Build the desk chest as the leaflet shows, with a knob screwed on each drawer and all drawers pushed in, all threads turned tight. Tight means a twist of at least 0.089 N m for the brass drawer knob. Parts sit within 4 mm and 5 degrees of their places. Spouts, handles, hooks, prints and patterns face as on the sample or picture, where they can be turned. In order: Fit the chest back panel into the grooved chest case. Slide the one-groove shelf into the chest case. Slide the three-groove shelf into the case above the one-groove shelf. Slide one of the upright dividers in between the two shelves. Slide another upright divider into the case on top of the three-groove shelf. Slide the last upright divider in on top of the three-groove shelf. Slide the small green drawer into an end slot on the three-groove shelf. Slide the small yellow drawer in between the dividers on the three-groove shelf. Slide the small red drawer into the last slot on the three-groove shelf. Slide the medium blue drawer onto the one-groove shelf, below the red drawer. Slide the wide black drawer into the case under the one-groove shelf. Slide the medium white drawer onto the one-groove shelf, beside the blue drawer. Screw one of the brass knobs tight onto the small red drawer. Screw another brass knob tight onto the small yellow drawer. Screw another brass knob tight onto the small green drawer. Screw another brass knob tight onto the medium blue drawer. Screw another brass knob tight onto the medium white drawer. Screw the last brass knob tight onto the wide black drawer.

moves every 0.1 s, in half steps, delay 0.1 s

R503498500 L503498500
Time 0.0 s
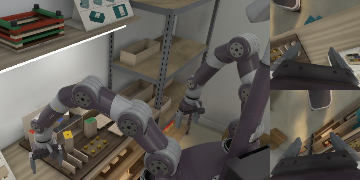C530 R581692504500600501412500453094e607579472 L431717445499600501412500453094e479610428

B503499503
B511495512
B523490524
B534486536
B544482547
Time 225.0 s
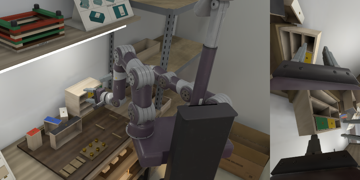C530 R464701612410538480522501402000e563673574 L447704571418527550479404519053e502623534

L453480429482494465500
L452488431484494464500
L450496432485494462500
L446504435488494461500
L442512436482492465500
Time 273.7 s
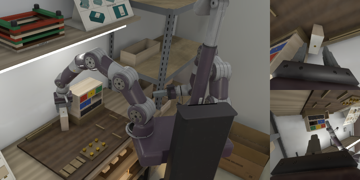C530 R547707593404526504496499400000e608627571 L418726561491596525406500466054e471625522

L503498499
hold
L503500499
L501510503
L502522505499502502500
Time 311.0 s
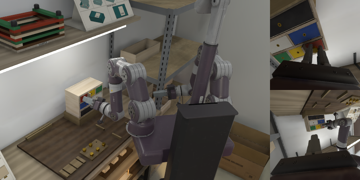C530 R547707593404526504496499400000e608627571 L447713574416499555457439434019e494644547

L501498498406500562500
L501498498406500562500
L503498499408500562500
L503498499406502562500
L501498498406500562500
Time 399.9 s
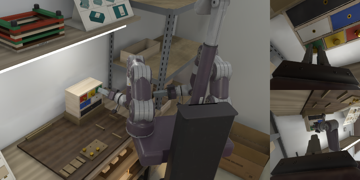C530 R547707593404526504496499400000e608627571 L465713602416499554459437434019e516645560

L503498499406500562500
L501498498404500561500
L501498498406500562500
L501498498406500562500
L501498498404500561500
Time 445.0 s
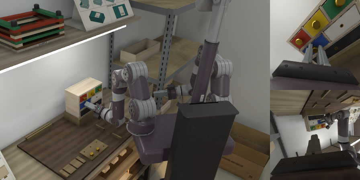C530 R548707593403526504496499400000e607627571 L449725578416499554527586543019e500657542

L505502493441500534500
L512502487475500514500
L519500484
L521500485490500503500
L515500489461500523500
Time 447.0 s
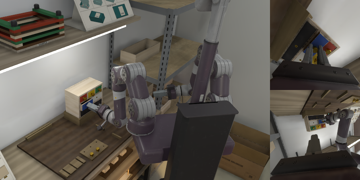C530 R547707593404526504496499400000e608626571 L452725575416501555477409466019e498656549

L501496498408500562500
L503496499406500563500
L503496499406500562500
L501498498406500563500
L501498498407502564500
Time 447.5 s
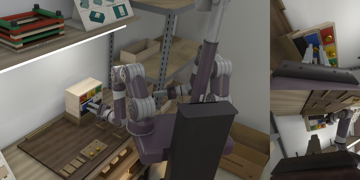C530 R547707593404526504496499400000e608626571 L452725575416500554530417548019e498657552

L501498498412502559500
L501498498444502538500
L503498499479500515500
L503498499497500503500
hold
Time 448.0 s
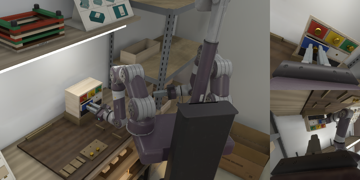C530 R547707593404526504496499400000e607626571 L452726575416499554552474581019e497658553

L501498498504502495511
L501498498536500476500
L501498498572500454500
L503498499592500442500
L501498498594500438500
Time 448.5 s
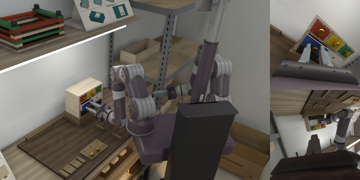C530 R547707593404526504496499400000e608626571 L452726575416500554546447571030e497657552

L501498498594500438500
L501498498594498437500
L503498499594498437500
L503498499594500437500
L501496498595500439500
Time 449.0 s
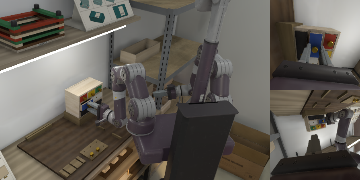C530 R547707593404526504496499400000e608626571 L452726575416500554500400500030e498657550

L501498498595498439500
L501498498594498438500
L501498498594500438500
L501498498594500438500
L501498498594500438500
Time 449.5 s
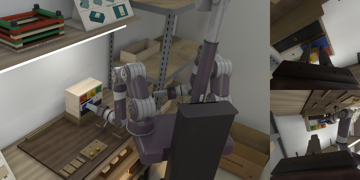C530 R547707593404526504496499400000e608626571 L452725575416500554454448428030e499657548

L501498498594500438500
L501498498594500438500
L501498498594500438500
L501498498595498439500
L501498498594498438500
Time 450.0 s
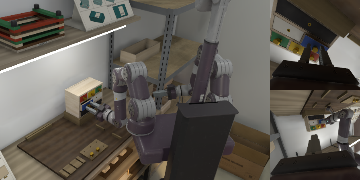C530 R547707593404526504496499400000e608626571 L452725575416500554451545425030e500656545

L503498499594500438500
L503498499595500439500
L501498498595500439500
L501498498594500438500
L501498498594500438500
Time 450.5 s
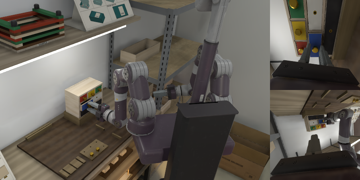C530 R547707593404526504496499400000e608626571 L452725575416500554495600492030e502657543

L501498498594498437500
L501498498596498437500
L501498498594500438500
L501498498581500448487
L501498498520500489500
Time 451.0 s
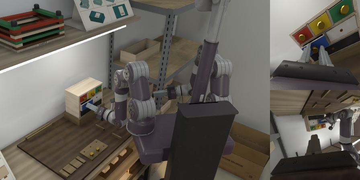C530 R547707593404526504496499400000e608627571 L452725575416500554543560567030e503656540

L503500499451500532500
L501498498413500556500
L501498498404500563500
L501498498406500563500
L501498498404502563500
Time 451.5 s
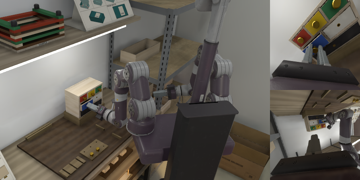C530 R547707593404526504496499400000e608627571 L452725575416500554527587541019e503656541

L501498498405502561500
L501498498405500561500
L501500496406500562500
L501500496406500562500
L501498498405500561500
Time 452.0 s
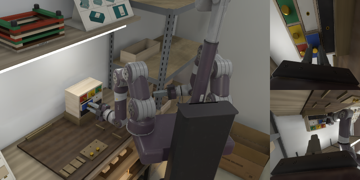C530 R547707593404526504496499400000e608626571 L452725575416500554474588460019e501656544

L501498498405500561500
L501498498405500561500
L501498498405500561500
L501498498406500562500
L501498498406502562500
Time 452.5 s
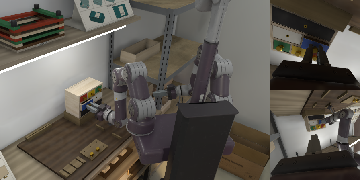C530 R547707593404526504496499400000e607626571 L452725575416500554446505416019e500656546

L501498498406500562500
L501498498406500562500
L501498498406500562500
L501498498406500562500
L501498498404500563500
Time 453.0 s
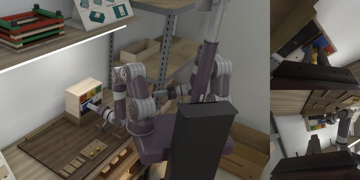C530 R547707593404526504496499400000e608626571 L452725575416500554468419451019e499657549

L501498498406500563500
L501498498406502563500
L501498498406502562500
L501496498406500562500
L501498498406500562500
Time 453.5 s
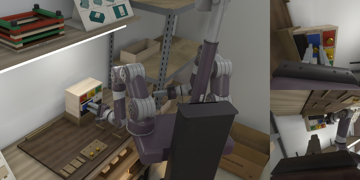C530 R547707593404526504496499400000e608626571 L452725575416500555521408533019e498657551

L501498498406500562500
L501498498412502557500
L501498498444502538500
L501498498479500515500
hold
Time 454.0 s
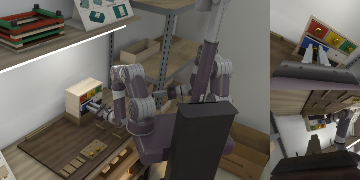C530 R547707593404526504496499400000e608626571 L452725575416500554552473581019e497657552

hold
L501498498538500474511
L501498498576500451500
L501498496593498440500
L503498497595498439500
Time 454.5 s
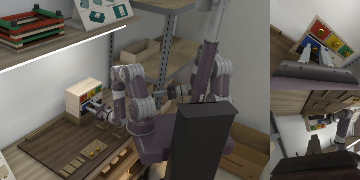C530 R547707593404526504496499400000e608626571 L452725575416500554546446571030e497657552

L503498499596500437500
L501498498594500438500
L501498498594500438500
L501498498594498438500
L501498498594498438500
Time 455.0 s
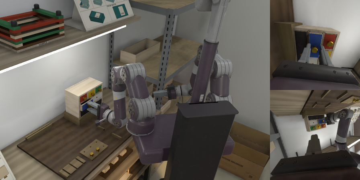C530 R547707593404526504496499400000e608626571 L452725575416500554500400499030e498657550

L501498498594500438500
L501498498594500438500
L501498498594500438500
L500496500594498438500
L501498498594500438500
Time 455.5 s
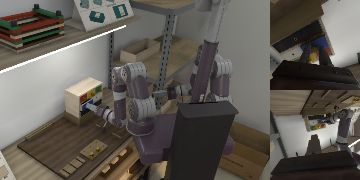C530 R547707593404526504496499400000e608626571 L452725575416500554454448428030e499656547

L503498499595500439500e503502497
L503500499595500439500
L501500498594500437500
L501498498594500437500
L501496498594498438500
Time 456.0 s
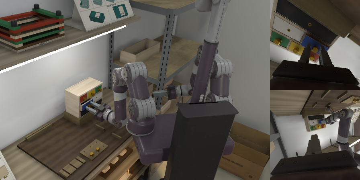C530 R547707593404526504496499400000e608627571 L452725575416500554451545425030e500657546

L501498498594498438500
L501498498594500438500
L501498498595500439500
L501498498594500438500
L501498498594498438500
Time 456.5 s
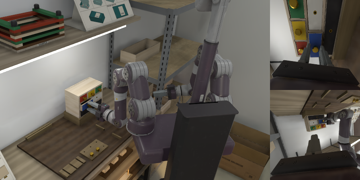C530 R547707593404526504496499400000e608627571 L452725575416500554495600492030e502656543

L501498498594498438500
L503498499595498439500
L503498499595500439500
L501498498582500447486
L501498498518500488500
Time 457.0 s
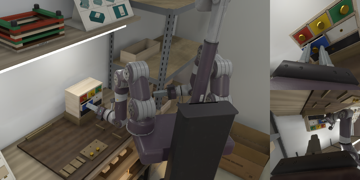C530 R547707593404526504496499400000e608627571 L452725575416500554543560567030e503656540

L501498498451500532500
L501500498415500556500
L501498498406500563500
L501498496406500563500
L501498498405502561500
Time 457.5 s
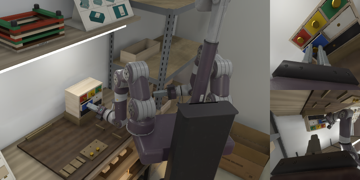C530 R547707593404526504496499400000e608627571 L452725575416500554526587541019e503657542

L501498498405500561500
L501498498406500562500
L501498498406502563500
L501498498406502562500
L501498496406500562500
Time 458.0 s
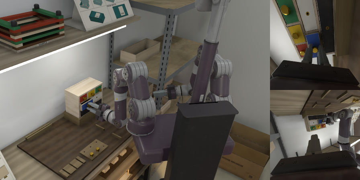C530 R547707593404526504496499400000e608626571 L452725575416500554473587459019e501656544

L501496498406500562500
L501498498406500562500
L501498498406500562500
L501498498406500562500
L501498498406500562500
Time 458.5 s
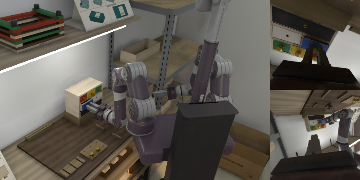C530 R547707593404526504496499400000e608626571 L452725575416500554446505416019e500656546

L501498498406500562500
L501498498406500562500
L501498498404500563500
L501496498406502562500
L501498498406502562500
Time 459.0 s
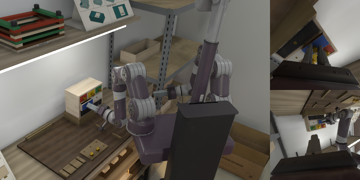C530 R547707593404526504496499400000e608626571 L452725575416500554469418452019e499657549

L501498498406500563500
L501498498406500562500
L503498499406500562500
L501498498406500562500
L501498498406502563500
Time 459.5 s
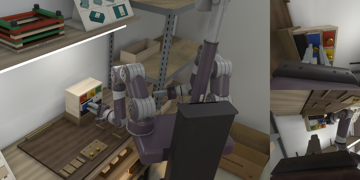C530 R547707593404526504496499400000e608626571 L452725575416500554521408533019e498657551

L501498496406502562500
L501498498412500557500
L501498498444500538500
L501498498479500515500
hold
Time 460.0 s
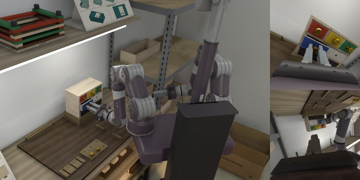C530 R547707593404526504496499400000e608626571 L452725575416500554552472581019e497657553

hold
L501498498538500474511
L501498498576500451500
L501498498593498440500
L501498498594498438500
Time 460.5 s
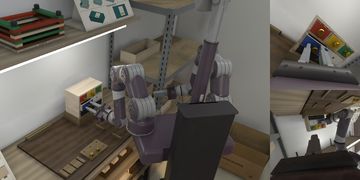C530 R547707593404526504496499400000e608626571 L452725575416500554546446571030e497657552

L503496499594500438500
L503498499594500438500
L501498498594500438500
L501498498594498438500
L501498498594498438500
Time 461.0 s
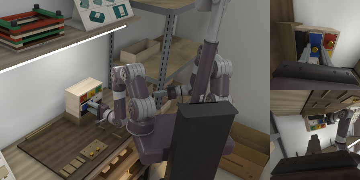C530 R547707593404526504496499400000e608627571 L452725575416500554500400499030e498657550

L501498498596500437500
L501498498596500437500
L501498498594500437500
L503498499594500438500
L501498498594498438500
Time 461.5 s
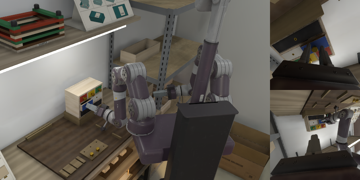C530 R547707593404526504496499400000e608627571 L452725575416500554454448428030e499656548

L501498498594498438500
L501498498594500438500
L501498498595500439500
L501498498595500439500
L501500498594500438500
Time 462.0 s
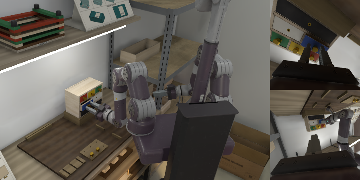C530 R547707593404526504496499400000e608627571 L452725575416500554451544425030e500656545

L501498498594500438500
L501498498594498438500
L503498497594498438500
L503498499595500439500
L501498498595500439500
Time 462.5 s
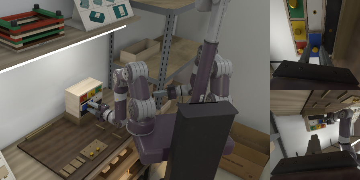C530 R547707593404526504496499400000e608627571 L452725575416500554495600492030e502656543

L501498498594500437500
L501498498594500438500
L501498498594498438500
L501498498582498447486
L500498500520500487500
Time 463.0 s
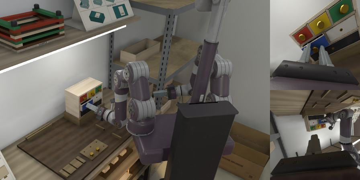C530 R547707593404526504496499400000e608627571 L452725575416500554543561566030e503656540

L501498498450500534500
L501498498412500557500
L501498498405502561500
L501498498407502560500
L501500496406500562500
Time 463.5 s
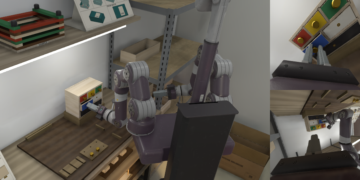C530 R547707593404526504496499400000e608627571 L452725575416500554526587541019e503656541

L501500496406500563500
L501498498405500561500
L501498498405500561500
L501498498405500561500
L501498498406500562500
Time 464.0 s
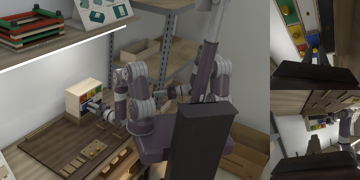C530 R547707593404526504496499400000e608626571 L452725575416500554473587460019e502656544

L501498498405500561500
L499498497404500561500
L501498498406500562500
L501498498407500560500
L501498498406500562500
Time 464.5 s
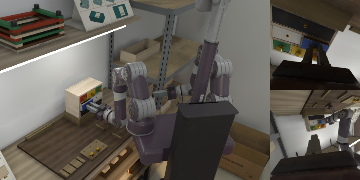C530 R547707593404526504496499400000e608626571 L452725575416500554446505416019e500656546

L501498496406500562500
L501498498406500562500
L499498497406500563500
L499498497406500563500
L501498498406500562500
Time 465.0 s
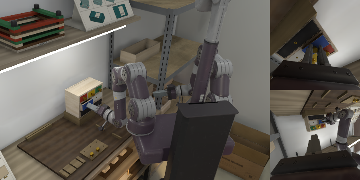C530 R547707593404526504496499400000e608626571 L452725575416500555469418452019e499657548

L501498496406500562500
L501498496406500562500
L501496498406500562500
L501498498406500562500
L501498498406500563500
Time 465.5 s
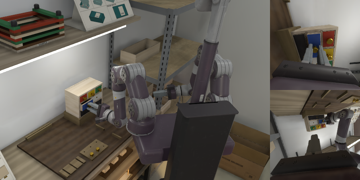C530 R547707593404526504496499400000e608626571 L452725575416501554521408533019e498656551

L501498498408500562500
L501498498412502557500
L501496498444502538500
L501498498
Le499502508
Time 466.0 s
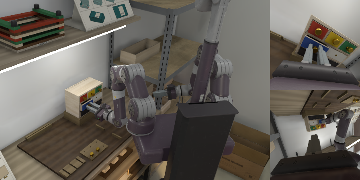C530 R547707593404526504496499400000e608626571 L452725575416500554552473581019e497657552

hold
L501498498500500500500
hold
hold
L503498499538498476511
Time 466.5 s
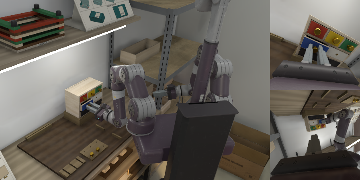C530 R547707593404526504496499400000e608626571 L452725575416500555553474581019e497657553

L503498499576498451500
L501498498593500440500
L501498498595500439500
L501498498594498438500
L501498498594498438500
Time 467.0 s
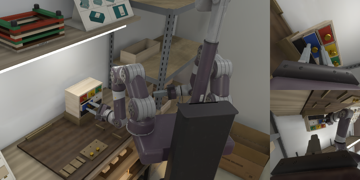C530 R547707593404526504496499400000e608626571 L452725575416499554527412540030e497657551

L501498498594500437500
L501498498596500437500
L501496498594500438500
L501498498594500438500
L501498498594498438500
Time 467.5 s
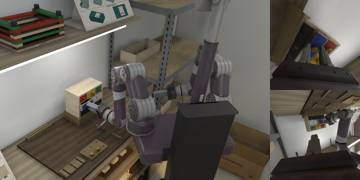C530 R547707593404526504496499400000e608627571 L452725575416500554473413459030e499657549

L501498498594498438500
L503498499594500438500
L501498498596500437500
L501500498594500438500
L501498498594500438500
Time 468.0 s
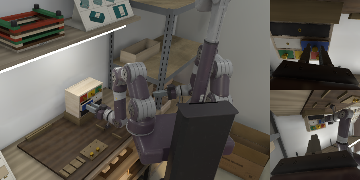C530 R547707593404526504496499400000e608627571 L452725575416500554446496416030e500656547

L501498498594500438500
L501498498594498438500
L501498498594498438500
L501498498594500438500
L501498498595500439500
